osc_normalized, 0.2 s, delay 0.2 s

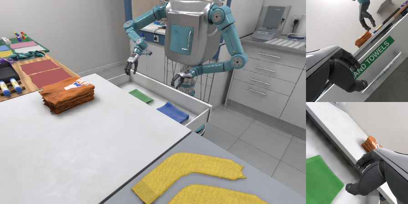R 504 -121 867, 21 5 -98, 96 20 21, 44, tips 15 17 124, 21 76 125, 4 77 125. L 285 100 772, 60 -15 -79, -76 19 -62, 36, tips 15 -21 124, 21 -73 125, 4 -72 125. Base. Camera 1190 823 1364, -58 -61 -54, -73 69 0

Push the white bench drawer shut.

[0.000, 0.000, 0.000, 0.000, 0.000, 0.000, 0.07, 0.000, 0.000, 0.000, 0.000, 0.000, 0.000, 0.000, 0.000, 0.000, -0.004, 0.000, -0.011, -0.007, -0.003, 0.000, 0.25, 0.000, 0.000, 0.000, 0.000, 0.000, 0.000, 0.000, 0.000, 0.000, 0.000, 0.000, 0.000]
